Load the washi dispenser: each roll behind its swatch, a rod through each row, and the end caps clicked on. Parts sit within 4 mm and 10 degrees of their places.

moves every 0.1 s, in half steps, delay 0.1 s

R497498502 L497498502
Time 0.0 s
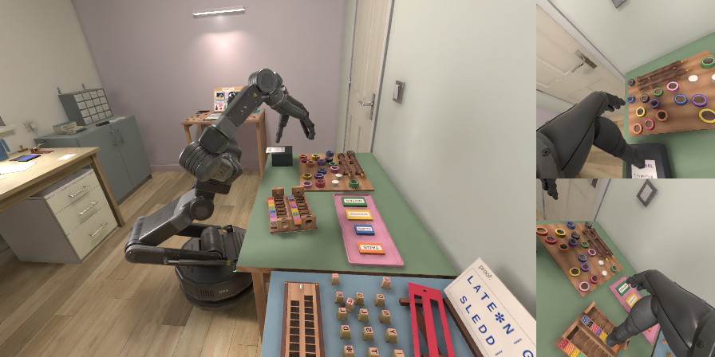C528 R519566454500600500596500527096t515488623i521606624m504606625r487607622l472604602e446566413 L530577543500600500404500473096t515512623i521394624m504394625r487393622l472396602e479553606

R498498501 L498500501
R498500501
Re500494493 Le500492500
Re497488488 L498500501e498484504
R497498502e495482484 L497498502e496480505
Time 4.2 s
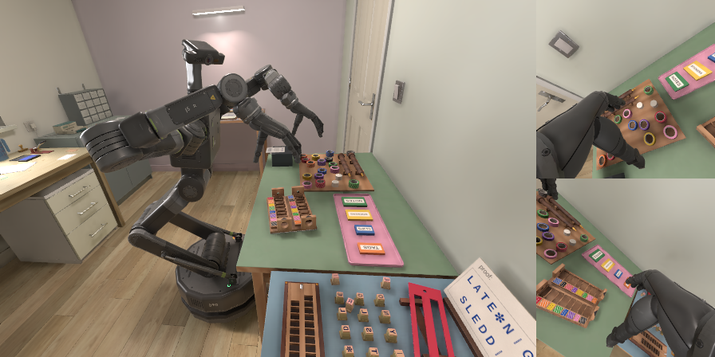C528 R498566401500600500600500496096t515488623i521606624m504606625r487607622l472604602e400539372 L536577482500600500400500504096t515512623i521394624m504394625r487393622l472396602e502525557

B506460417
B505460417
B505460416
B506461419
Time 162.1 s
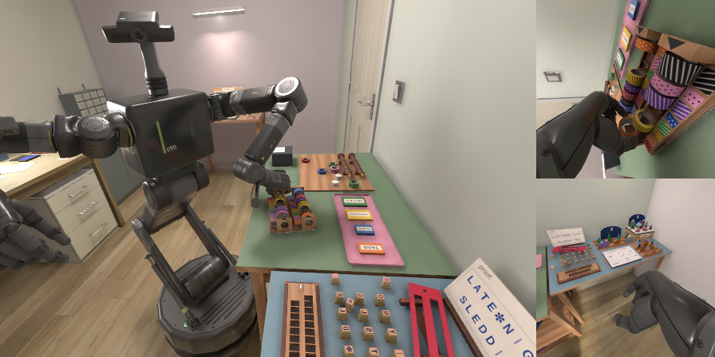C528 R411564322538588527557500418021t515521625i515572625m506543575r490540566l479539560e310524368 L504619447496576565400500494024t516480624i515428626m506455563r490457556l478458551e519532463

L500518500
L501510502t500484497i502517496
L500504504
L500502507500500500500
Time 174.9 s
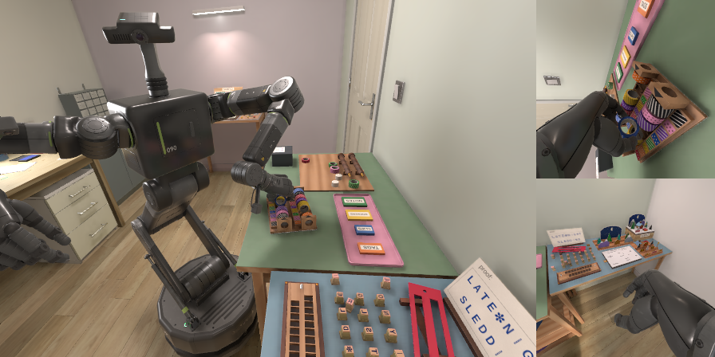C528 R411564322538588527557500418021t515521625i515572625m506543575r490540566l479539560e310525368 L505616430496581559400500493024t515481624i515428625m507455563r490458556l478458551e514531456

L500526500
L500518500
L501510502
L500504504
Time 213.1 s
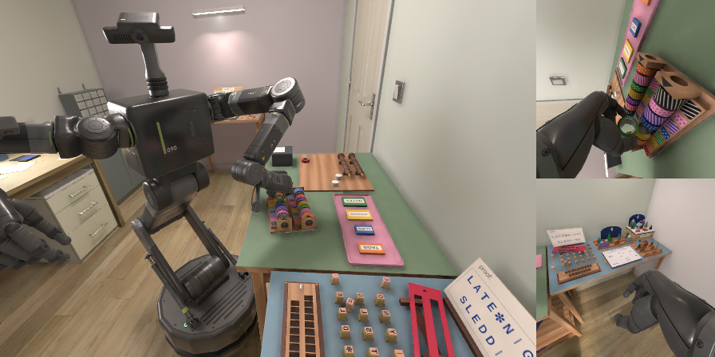C528 R411564322538588527557500418021t515521625i515572625m506543575r490540566l479539560e310524368 L505613435495576565400500492024t515480624i514428625m506455562r490458556l478458551e516532458

hold
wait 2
L502498503t500484497i503516497r499499499
hold
L502498503
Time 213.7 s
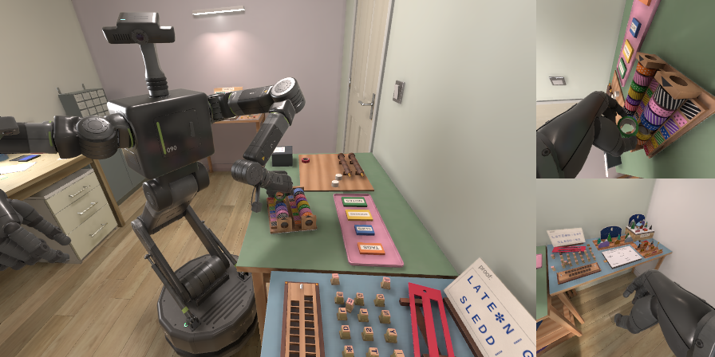C528 R411564322538588527557500418021t515521625i515572625m506543575r490540566l479539560e310524368 L505613435495576564400500492024t515480624i515428625m506455562r490457556l478458550e516532458

hold
hold
L501510502
L501520502
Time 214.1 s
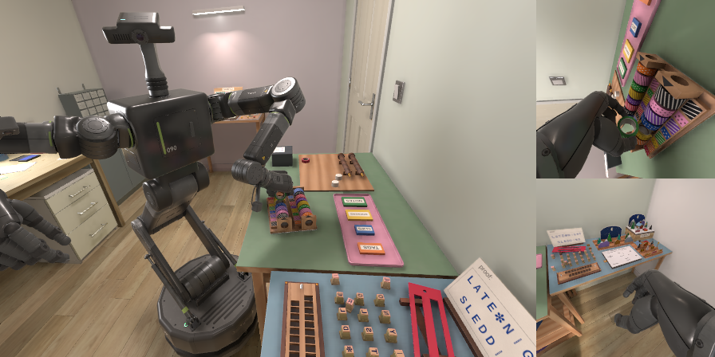C528 R411564322538588527557500418021t515521625i515572625m506543575r490540566l479539560e310524368 L505614435495576564400500492024t514480624i516428626m506455562r490457556l478458550e516532458

L500528500
L500530500
L500530500
L502528499
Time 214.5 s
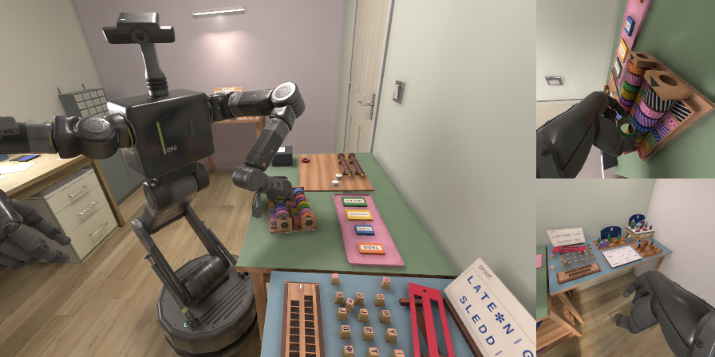C528 R411564322538588527557500418021t515521625i515572625m506543575r490540566l479539560e310524368 L505619435495576565400500492024t514480624i516428626m506455562r490457556l478458550e516535457

L500520500500500500500t502484497
L501512502
L500504504
L500502507
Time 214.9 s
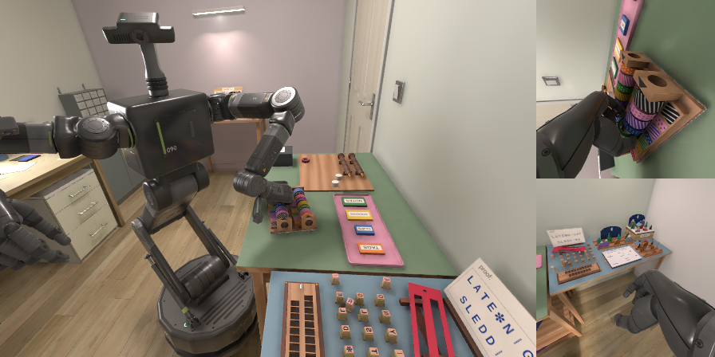C528 R411564322538588527557500418021t515521625i515572625m506543575r490540566l479539560e310524368 L505623435495576565400500492024t514480624i516428626m506455562r490457556l478458550e515539456

L500502504508500502500
L502504499517500501500
L500508496524500501500
L500508496524500501500
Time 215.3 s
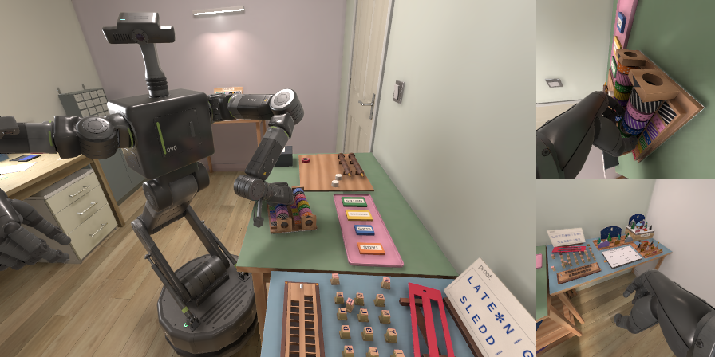C528 R411564322538588527557500418021t515521625i515572625m506543575r490540566l479539560e310524368 L505623435495571570400500492024t515480624i516428626m506455562r490457556l478458550e514540454

L501506497515500502500
L503504501
L502506503497500499500t502484497i501515496
L501508502494500499500
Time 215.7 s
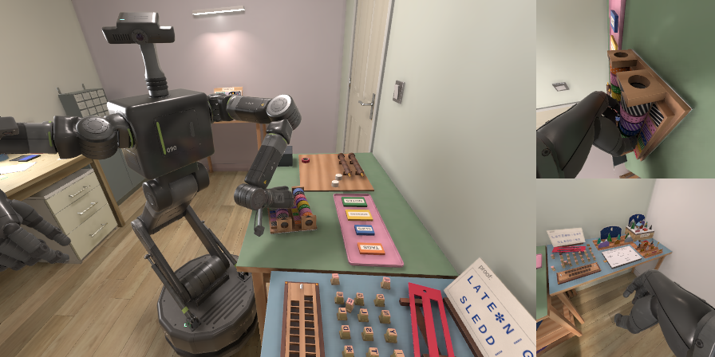C528 R411564322538588527557500418021t515521625i515572625m506543575r490540566l479539560e310524368 L505625435494564577400500492024t515480624i516428626m506455562r490457556l478458550e511544450

hold
hold
hold
hold
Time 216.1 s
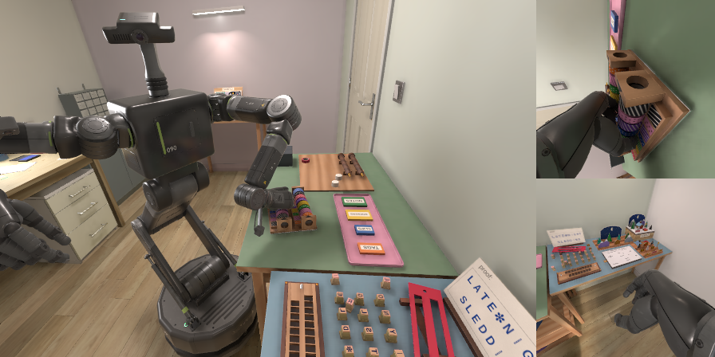C528 R411564322538588527557500418021t515521625i515572625m506543575r490540566l479539560e310524368 L505626435494566575400500492024t515480624i515428625m506455562r490457556l478458550e512544450

Lt501488498i501511498
Lt500496499i500504499
Lt500501500i500499500
Lt500501500
Lt500502500i500498500
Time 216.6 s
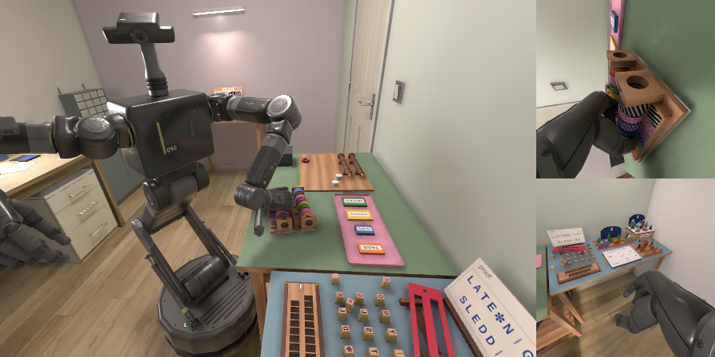C528 R411564322538588527557500418021t515521625i515572625m506543575r490540566l479539560e310524368 L505626435494566575400500492026t515482624i514426625m506455562r490457556l478458550e512544450

Lt500502500i500498500
Lt500505500i500494500m500501502r500501501l500501501
Lm500501506r500501502l500501503
Li501496500r500500505l501502506
Lm500500506r500501504l500500504
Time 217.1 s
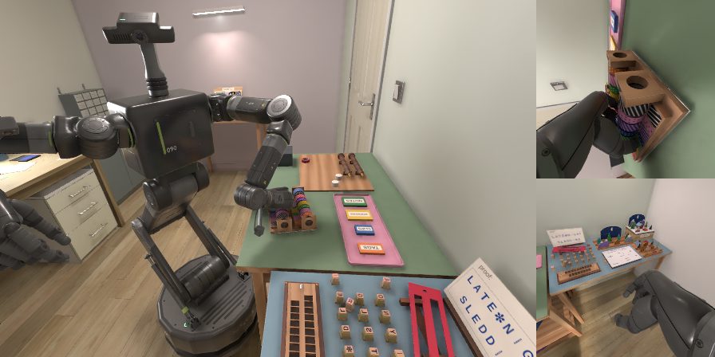C528 R411564322538588527557500418021t515521625i515572625m506543575r490540566l479539560e310524368 L505626435494566575400500492032t515486624i514421625m506456565r490458557l478459551e512544450

L501496502m500500506r500502507l500500502
L501484502m500500505r500501505l500500502
L502466506m500500504r500501504
L508444524494500502500r500500502e518450529
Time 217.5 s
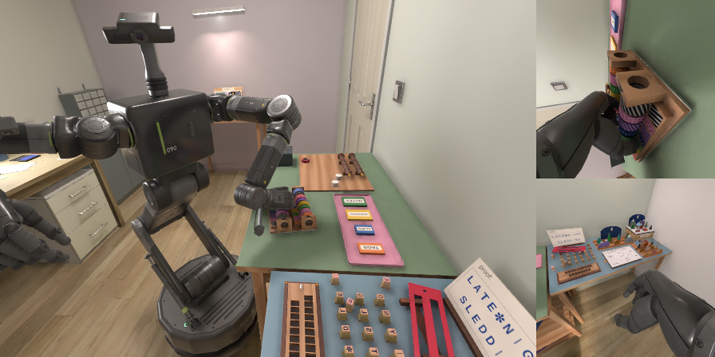C528 R411564322538588527557500418021t515521625i515572625m506543575r490540566l479539560e310524368 L505624435494566575400500492034t515487624i515419625m506456573r490460564l478460556e512542451

L517434546487502501500l501500502e530428555
L527448577478502499500e539420584
Re498500501 L533472602471504499500
L535492612467504500500
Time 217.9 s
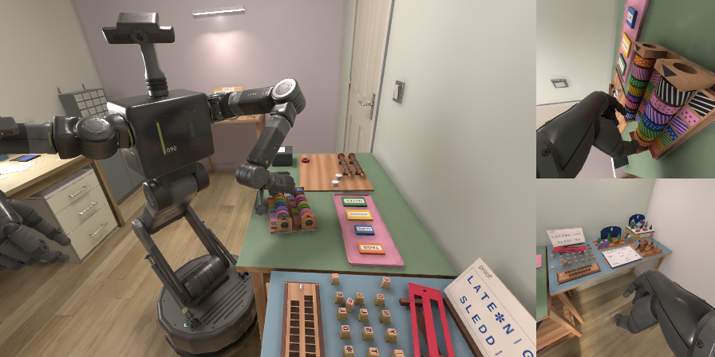C528 R411564322539588527557500418021t515521625i515572625m506543575r490540566l479539560e310524368 L508614443495572569400500493034t515487624i515419625m506456574r490460566l479460558e518531461

L536498614465504501500l500501501
L537494611465504501500e524472669
L534496611468504501500
L529498598471504502500
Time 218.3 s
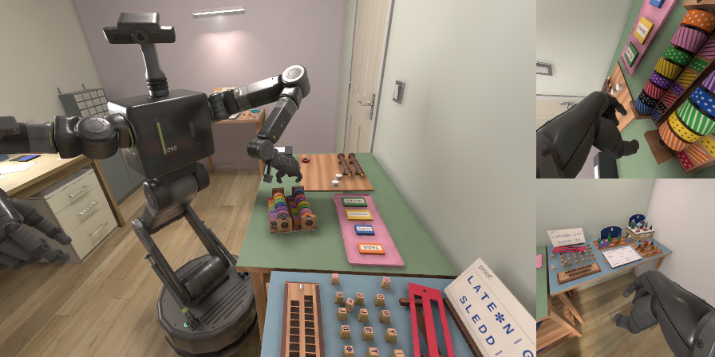C528 R411563322539588527557500418021t515521625i515572625m506543575r490540566l479539560e310524368 L516613465497587550400498497034t515487624i515419625m506456574r490460566l478461559e526524493

L524500584474502500500
L524500575477502501500e455552684
L523500571478502499500e432582692
L524500568478502499500e402608687
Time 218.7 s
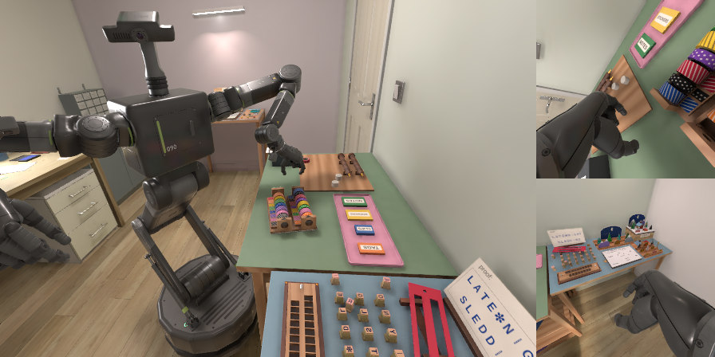C528 R411564322539588527557500418021t515521625i515572625m506543575r490540566l479539560e310524368 L521613482497595532400497500034t515487624i515419625m506456574r490460566l478461559e521527530

L523500563478502499500e378616662
L523502566479502501500e351624643
L523500571477502501500e332608615
L523502578478502499500e334572586
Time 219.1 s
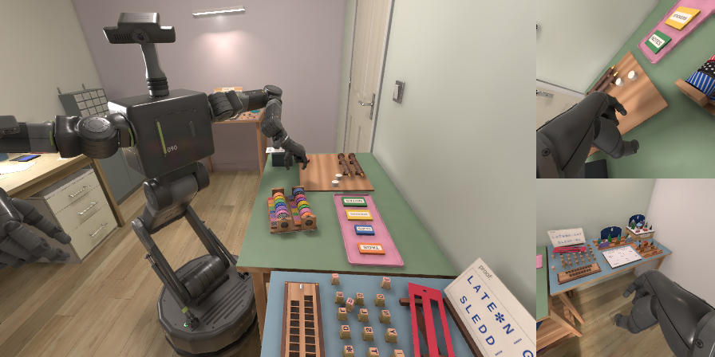C528 R411563322539588527557500418021t515521625i515572625m506543575r490540566l479539560e310524368 L525614494497598517400496502034t515487624i515419625m506456574r490460566l478461559e498550564

L527502584476502499500e337532567
L532502596471504499500
L538502609467504500500
L539502615465504501500e376500517
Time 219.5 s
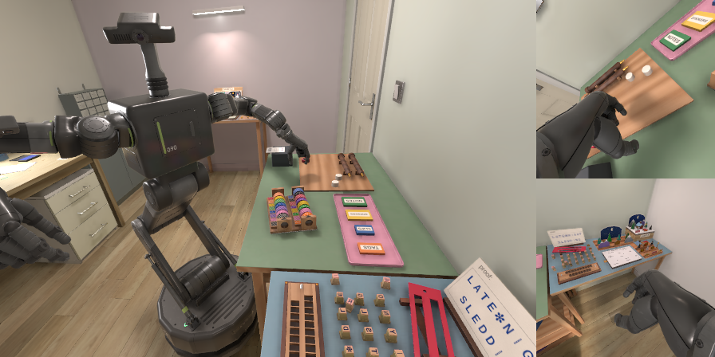C528 R411563322539588527557500418021t515521625i515572625m506543575r490540566l479539560e311525368 L531614514497600497400497505034t515487624i515419625m506456574r490460566l478461559e457560580

L537500611465504501500e411490509
L540500612464504499500e440496502
L539506608466504498500e466510498
L536520598470504498500e489532493
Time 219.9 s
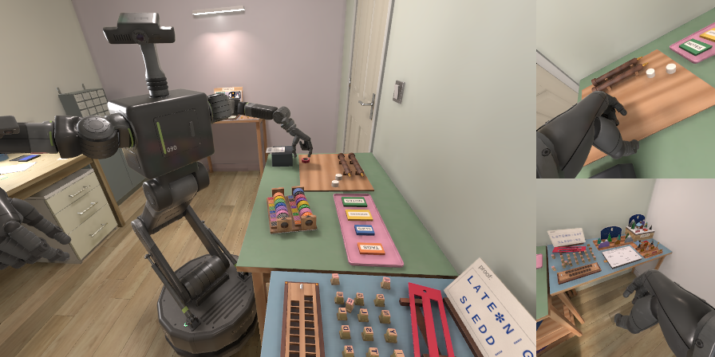C528 R411563322539588527557500418021t515521625i515572625m506543575r490540566l479539560e311525368 L539614536496596472400498508034t515487624i515419625m506456574r490460566l478461559e444560581

L526536576476504499500e503548489
L516552549486502500500
L509554522493502500500
L504550507
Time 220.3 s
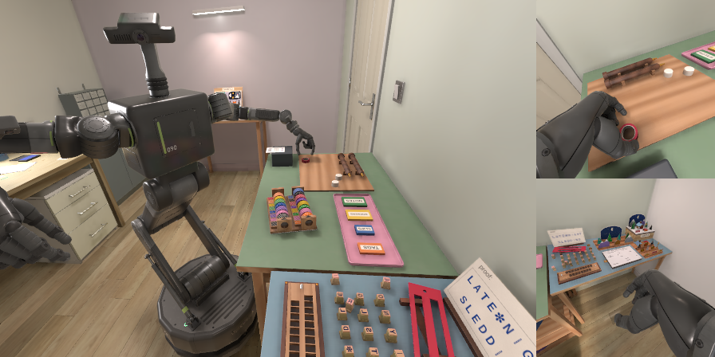C528 R411563322538588527557500418021t515521625i515572625m506543575r490540566l479539560e311525368 L543622550496591458401500510034t515487624i515419625m506456574r490460566l478461560e446568579

L502532499
L501516497
hold
hold
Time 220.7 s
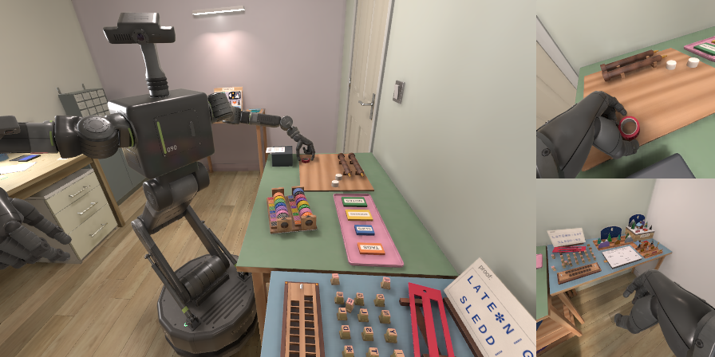C528 R411563322538588527557500418021t515521625i515572625m506543575r490540566l479539560e311525368 L543628550496591458401500511034t515487624i515419625m506456574r490460566l478461559e446570578

hold
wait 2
L501498494
hold
hold
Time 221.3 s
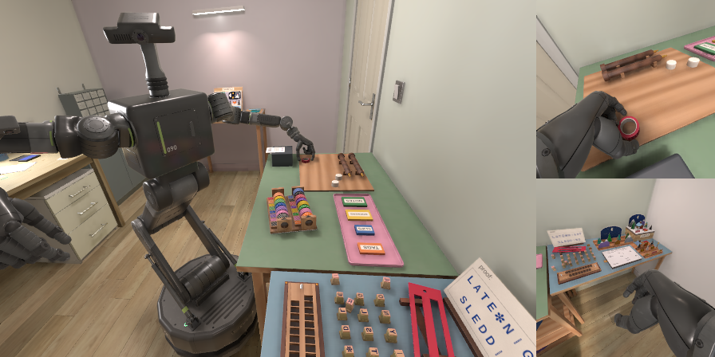C528 R411563322538588527557500418021t515521625i515572625m506543575r490540566l479539560e311525368 L543628550496591458401500511034t515487624i515419625m506456574r490460566l478461559e446570578

hold
Lt500495500i500505500
hold
Lt500495500i500505500
Lt500496500i500504500
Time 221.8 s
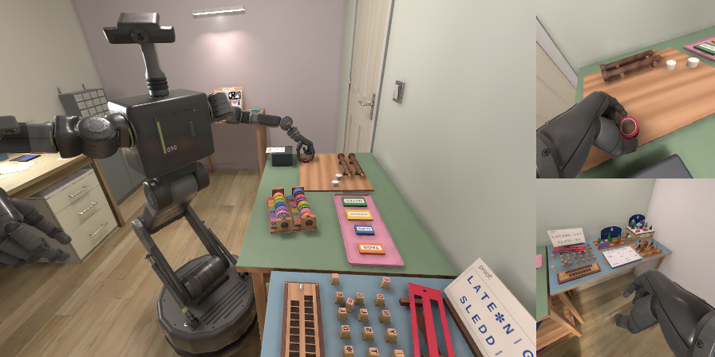C528 R411563322538588527557500418021t515521625i515572625m506543575r490540566l479539560e311525368 L543628550496591458401500511028t515483624i515424625m506456574r490460566l478461560e446570578

Lt500496500i500504500
Lt500496500i500504500
Lt500496499m500500499
Lt501490498i501510498m500500497r500500497l501499498
Lt501485497i502515497
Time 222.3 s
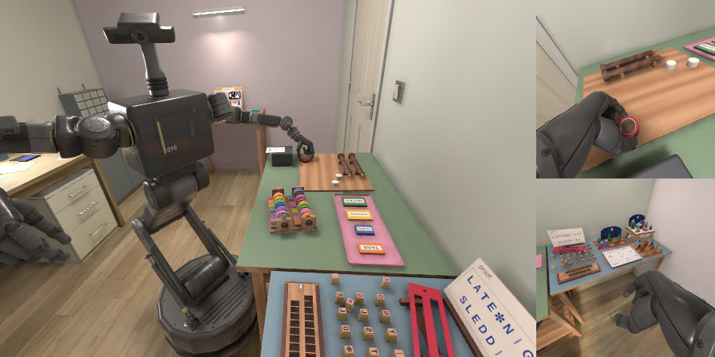C528 R411563322538588527557500418021t515521625i515572625m506543575r490540566l479539560e311525368 L543628550496591458401500511024t515480624i515426625m506456573r490460565l479461559e446570578

Lm500500497r500500497l501499497
Lt501484497i502516497m500500497r500500497
Lm500500497l500500498
L502492499m500500497r500500497l500500498
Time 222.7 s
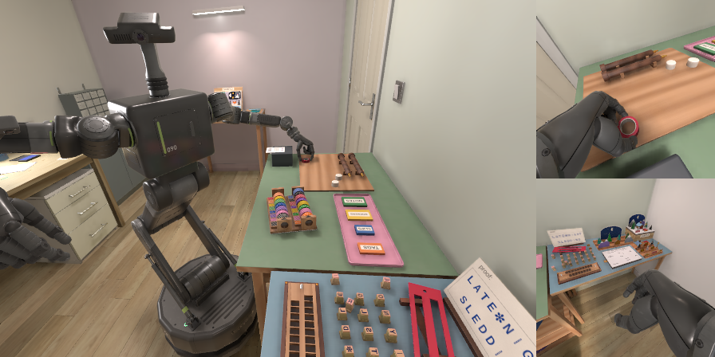C528 R411563322538588527557500418021t515521625i515572625m506543575r490540566l479539560e311525368 L543628550496591458401500511023t515480624i516427625m506456570r490460562l479460556e446570578

L502476499
L501462497m500500497r500499497l500499498
L499456498
Lm500500497r500499497l500499498
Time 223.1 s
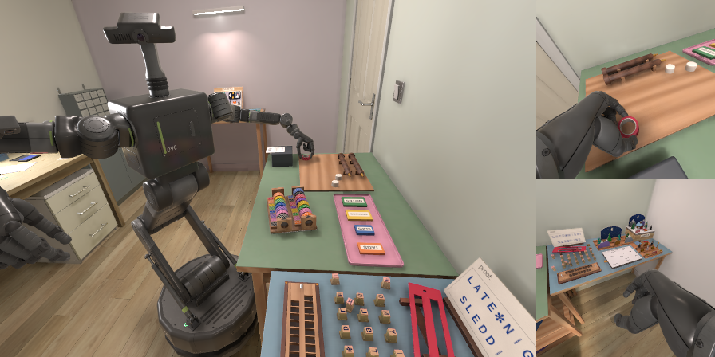C528 R411563322538588527557500418021t515521625i515572625m506543575r490540566l479539560e311525368 L543623549496591458401500511023t515480624i516427625m506456566r490459559l478459554e446568579

L502508499
L502536499m500499498r500499498l500499498
L502542499
L502530499
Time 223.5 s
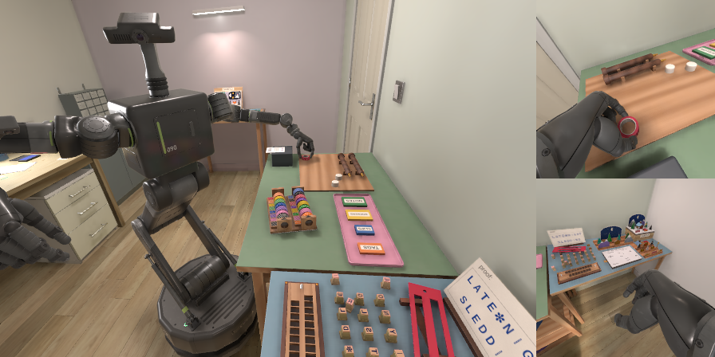C528 R411563322538588527557500418021t515521625i515572625m506543575r490540566l479539560e311525368 L543625549496591458401500511023t515480624i516427625m506456564r490459556l478458552e446568579

L502514499r500498499
hold
hold
Lt501487498i500512498
Lt500495499i500505499
